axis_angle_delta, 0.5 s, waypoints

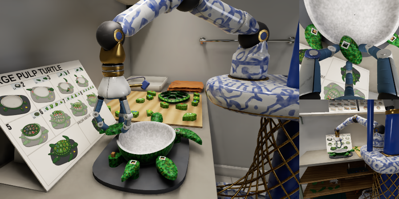R 494 415 903, -1 0 -100, 3 100 0, 48, tips 0 -32 146, 29 16 146, -27 15 146. Base. Camera 273 927 1149, 22 -93 -29, -97 -23 -1

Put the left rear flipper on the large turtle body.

position: -0.1 3.3 -0.1; rotation: 0.27 -0.32 -0.91 1.7; gripper: 3.3; thumb: 0.0 0.4 -0.1; index: -0.6 -0.3 -0.2; middle: 0.5 -0.1 -0.1
base: 0.0 0.0 0.0
